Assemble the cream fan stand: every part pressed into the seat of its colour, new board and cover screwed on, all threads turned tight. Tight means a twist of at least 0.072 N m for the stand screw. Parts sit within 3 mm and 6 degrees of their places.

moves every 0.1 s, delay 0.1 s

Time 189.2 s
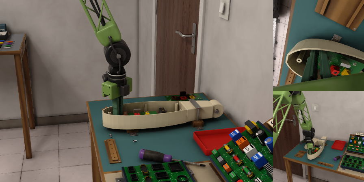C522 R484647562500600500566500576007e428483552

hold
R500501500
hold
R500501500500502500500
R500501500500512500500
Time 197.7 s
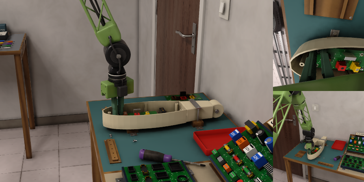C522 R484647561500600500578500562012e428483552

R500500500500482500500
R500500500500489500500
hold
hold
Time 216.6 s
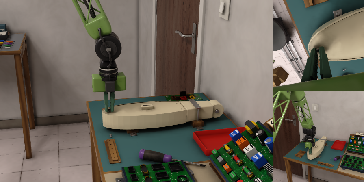C522 R477639553500600500598500519007e420475546

hold
hold
R500500500500500500504
hold
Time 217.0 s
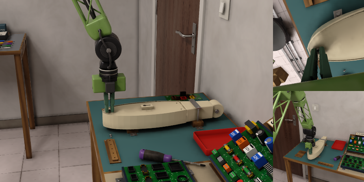C522 R477640553500600500598500519011e421475546

R500499500
R500499501
R499500502
R499502504
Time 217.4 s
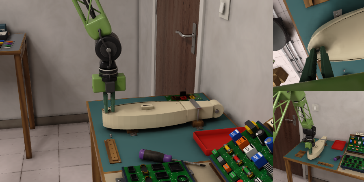C522 R477639553500600500598500519012e421475546

R496501507
R493500508
R496500496
R498500486
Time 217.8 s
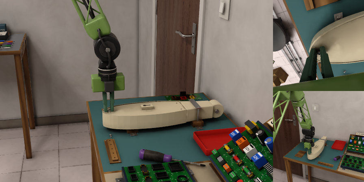C522 R476640555501600500598499519011e420475548

R504500487
R508500496
R505500508
R500500517
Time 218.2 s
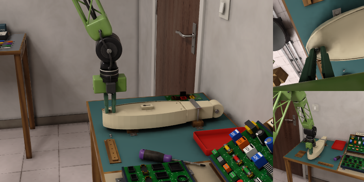C522 R478640552500600500598500519013e421476546

R495500514
R492500503
R494499491
R498499482
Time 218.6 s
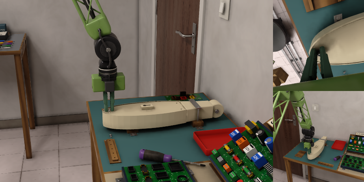C522 R477640556501600500598499519010e421475549

R504500486
R507500497
R504500508
R500500517
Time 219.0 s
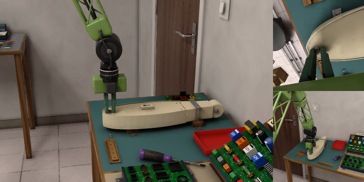C522 R478640552500600500598500519013e421476546

R495500514
R492499503
R494499491
R498499483
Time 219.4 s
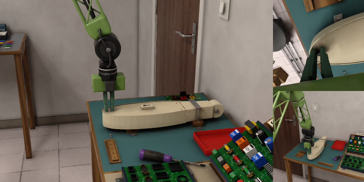C522 R477640556501600500598499519010e421475548

R504500486
R507500497
R504500508
R500500517
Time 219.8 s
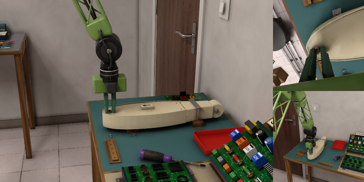C522 R478640552500600500598500519013e421476546

R495500514
R492500503
R494499491
R498499483
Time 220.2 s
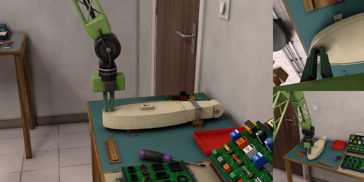C522 R477640556501600500598499519010e421475549

R504500486
R507500497
R504500508
R500500517
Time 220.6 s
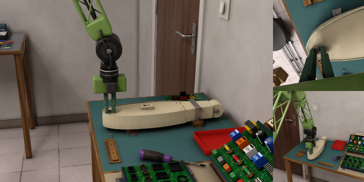C522 R478640552500600500598500519013e421476546

R495500514
R492500503
R494500491
R498499483
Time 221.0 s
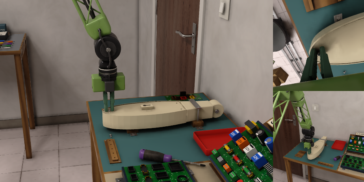C522 R477640556501600500598499519010e421475548

R504499486
R507500497
R504500508
R500500517
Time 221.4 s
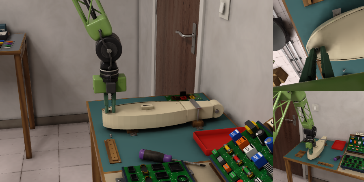C522 R478640552500600500598500519013e421476546

R495500514
R492500503
R494500491
R498500483
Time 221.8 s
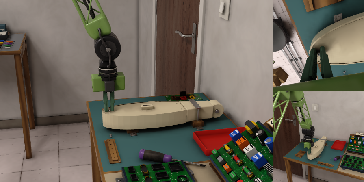C522 R477640555501600500598499519010e420475548

R504500486
R507500497
R504500508
R500500517
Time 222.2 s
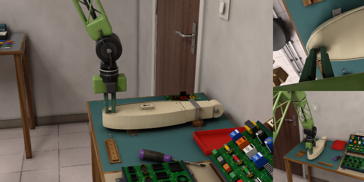C522 R478640552500600500598500519013e421476546

R495500514
R492500503
R494500491
R498500483
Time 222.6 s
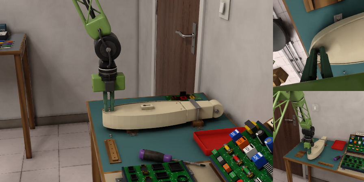C522 R477640555501600500598499519010e421475548

R504500486
R507500497
R504500508
R500500517
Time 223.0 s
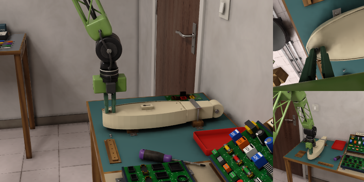C522 R478640552500600500598500519013e421476546

R495500514
R492500504
R494500491
R498500483
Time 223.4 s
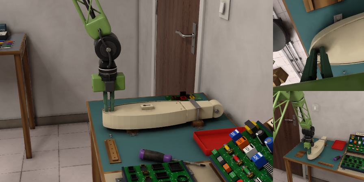C522 R477640556501600500598499519010e421475549

R504500486
R507500497
R504499508
R501500517
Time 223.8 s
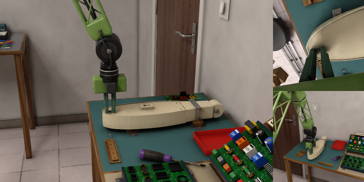C522 R478640552500600500598500519013e421476546

R499500510
R499500497
R500500494
hold
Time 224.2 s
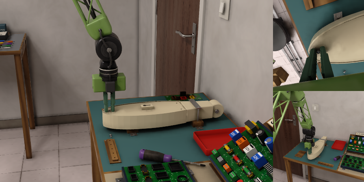C522 R477640554500600500598500519012e421476548

hold
hold
R500500500500500500488
hold
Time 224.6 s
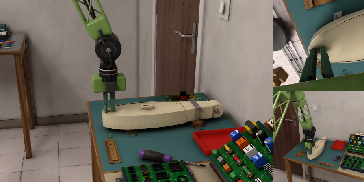C522 R477640554500600500598500519012e421476547

R500501500
hold
hold
hold
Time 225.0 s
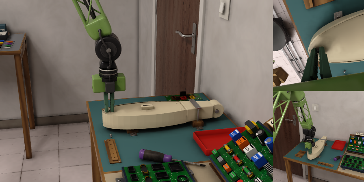C522 R477640554500600500598500519007e421476547

hold
hold
R500500500500503500500
R500500500500517500500
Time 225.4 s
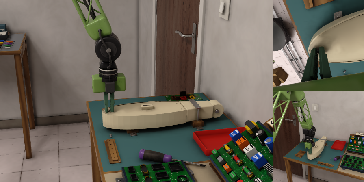C522 R477640554500600500598500519007e421476547

R500500500500533500500
R500500500500540500500
R500500500500541500500
R500500500500542500500
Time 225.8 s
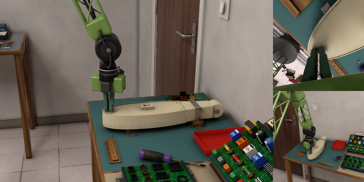C522 R477640554500600500596500471007e421476547

R500500500500542500500
R500500500500541500500
R500500500500538500500
R500500500500524500500
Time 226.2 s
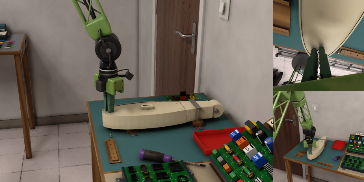C522 R477640554500600500561500421007e421476547

R500500500500509500500
hold
hold
R500500500500500500510
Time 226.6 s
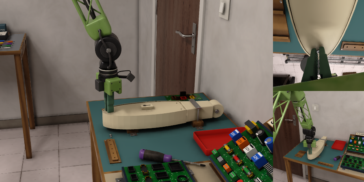C522 R477640554500600500548500413007e421476547

R500500500500500500505
hold
hold
hold
hold
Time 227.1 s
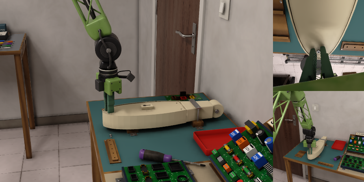C522 R477640554500600500548500413012e421476547

R500498500
R500492500500499500500
R500487500500497500500
R500490499500488500500
R500495497500477500503
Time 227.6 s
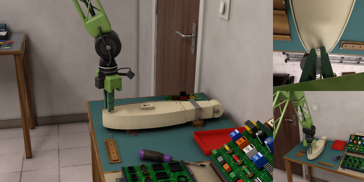C522 R477636554500600500552500415012e418473547

R501498496500469500503
R500499496500464500500
R500501496500462500500
R501501496500461500500
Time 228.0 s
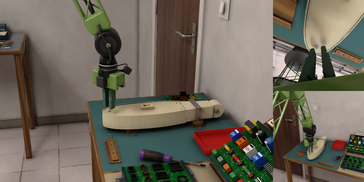C522 R477635553500600500582500443015e418473546

R501501496500461500500
R501500496500462500500
R500500495500462500500
R500501495500461500500
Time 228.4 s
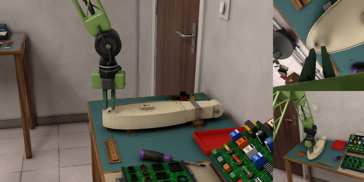C522 R477636551500600500600500499015e418473545

R501501496500461500500
R501501496500461500500
R501501496500461500500
R500500496500462500500
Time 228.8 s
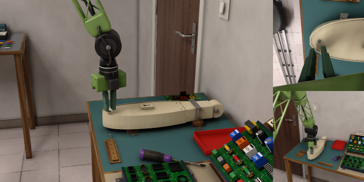C522 R478636549500600500579500561015e419474543

R500500496500462500500
R500500496500461500500
R501501496500461500500
R501501496500461500500
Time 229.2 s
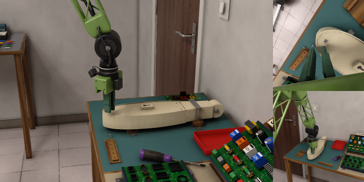C522 R478636547500600500538500592015e419474542

R501501495500462500500
R501501495500462500500
R500500496500461500500
R500501496500461500500
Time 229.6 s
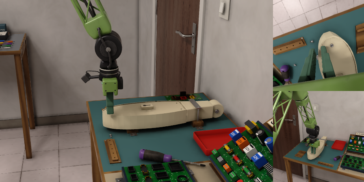C522 R478637545500600501481499598015e420474541

R500501496500461499500
R501501496500461499500
R501500496500462500500
R501501495499462500500
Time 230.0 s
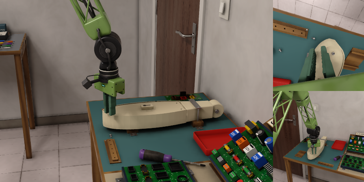C522 R478637543500600501424500565015e420474539

R501502496499462500500
R500504497500465500500
R500506497500469500500
R500515497500480500500
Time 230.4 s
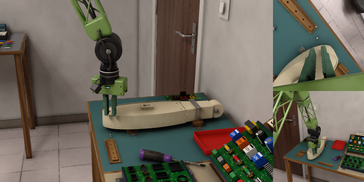C522 R479638542500600500402500521015e421475539

R501525499500492500500
R501531500500498500500
R500528500
R500518500
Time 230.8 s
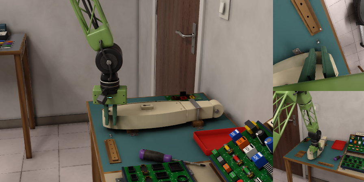C522 R479647541500600500400500502015e428481539

R500507500
hold
hold
R501505500500503500500
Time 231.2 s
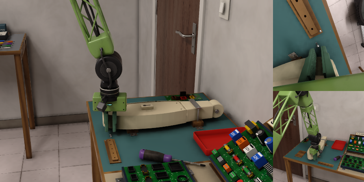C522 R479652541500600500400500502015e431484539

R501509500500505500500
R501512500500504500500
R500510500500502500493
R500506500
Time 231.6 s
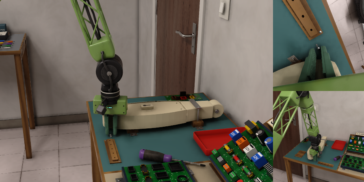C522 R479656541500600500400500507015e433486539

hold
hold
hold
hold
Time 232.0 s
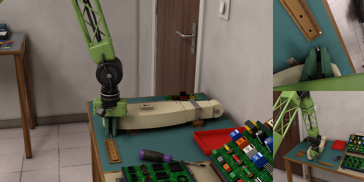C522 R479657541500600500400500508009e434487539

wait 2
R500499500
R500491500
R500480500
R500468500
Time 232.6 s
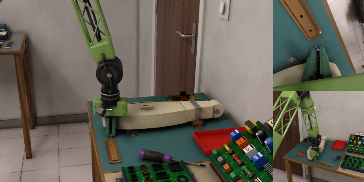C522 R479656541500600500400500508008e433486539

R500461500
R499459500
R500460500
R500467500
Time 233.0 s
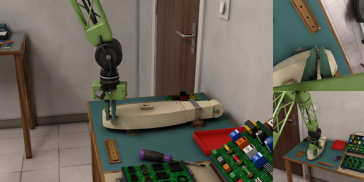C522 R479640541500600500400500508008e422476538

R500476500
R503486502
R507492505
R513495511500499500500
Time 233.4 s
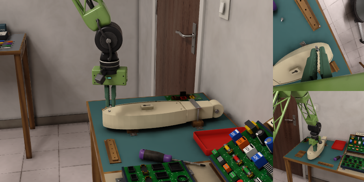C522 R480628541500600500400500508008e414470539

R521497517
R529496523500499500500
R536495528500498500500
R541496533
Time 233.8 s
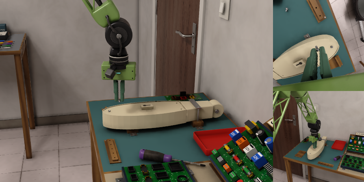C522 R488626548500600500400500506008e417472542

R545497536500498500500
R546499536
R546500536501498500500
R545502535
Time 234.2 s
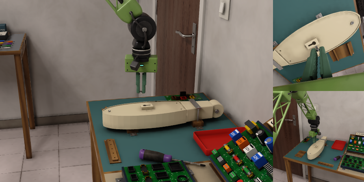C522 R508625563499600500400499504008e426480551

R543503533500499499500
R537505529500499499500
R530506524500499499500
R522508516500499499500
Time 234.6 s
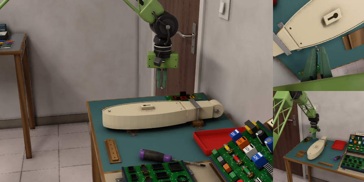C522 R526626578499600500400499501008e437492559

R514510511
R507516506
R503523503
R501529501
